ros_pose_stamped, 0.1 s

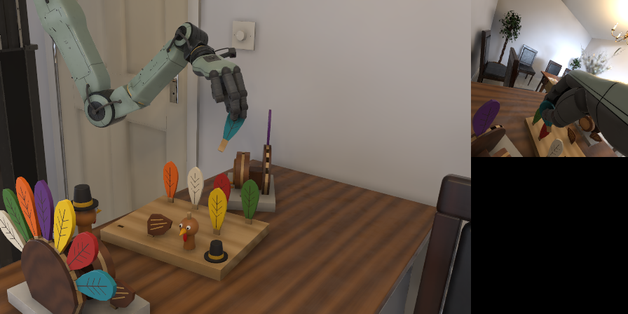R 684 -177 242, 38 -24 -89, 49 -77 41, 1, tips 19 44 148, 31 64 150, 8 64 150, -13 51 67. Camera 925 -1183 477, -22 92 -32, 97 24 4
pose: {position: {x: 0.6842, y: -0.1770, z: 0.2417}, orientation: {x: 0.928, y: 0.293, z: 0.147, w: 0.177}}
gripper: {position: 0.0007}
thumb: {thumb_x: 0.0193, thumb_y: 0.0443, thumb_z: 0.1482}
index: {index_x: 0.0306, index_y: 0.0645, index_z: 0.1501}
middle: {middle_x: 0.0080, middle_y: 0.0638, middle_z: 0.1496}
ring: {ring_x: -0.0134, ring_y: 0.0510, ring_z: 0.0674}

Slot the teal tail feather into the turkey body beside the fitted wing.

pose: {position: {x: 0.6910, y: -0.1419, z: 0.2474}, orientation: {x: 0.908, y: 0.361, z: 0.117, w: 0.179}}
gripper: {position: 0.0000}
thumb: {thumb_x: 0.0213, thumb_y: 0.0619, thumb_z: 0.1419}
index: {index_x: 0.0286, index_y: 0.0547, index_z: 0.1461}
middle: {middle_x: 0.0072, middle_y: 0.0551, middle_z: 0.1454}
ring: {ring_x: -0.0134, ring_y: 0.0510, ring_z: 0.0673}
